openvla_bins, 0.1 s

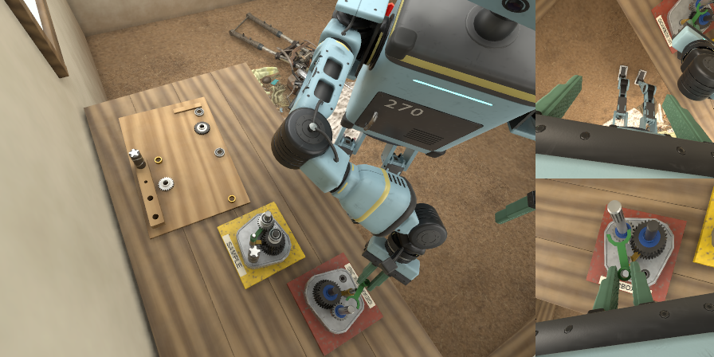R 242 253 702, -37 75 55, -81 -55 21, 17. L 475 88 506, -9 47 88, -94 -34 9, 110. Base. Camera 1624, 9 -47 -88

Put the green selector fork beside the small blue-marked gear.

124 131 127 128 128 128 0 128 128 128 128 128 128 255 128 128 128
